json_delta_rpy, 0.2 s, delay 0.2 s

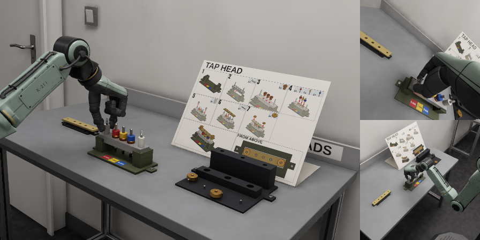R 577 58 89, 5 0 -100, 99 10 5, 6, tips 22 39 148, 21 73 150, 8 54 76, -13 52 68. Camera -70 -858 453, 69 66 -29, 71 -71 6

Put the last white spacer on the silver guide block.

{"arm": {"position": {"x": 2.0, "y": 4.9, "z": 22.1}, "rotation": {"roll": 0.4, "pitch": 1.3, "yaw": 0.0}, "grip": 0.16, "thumb": {"thumb_x": -1.1, "thumb_y": -9.0, "thumb_z": 0.0}, "index": {"index_x": -2.0, "index_y": 10.0, "index_z": -1.0}, "middle": {"middle_x": 0.0, "middle_y": 1.4, "middle_z": 3.8}, "ring": {"ring_x": 0.0, "ring_y": -2.1, "ring_z": 5.0}}}
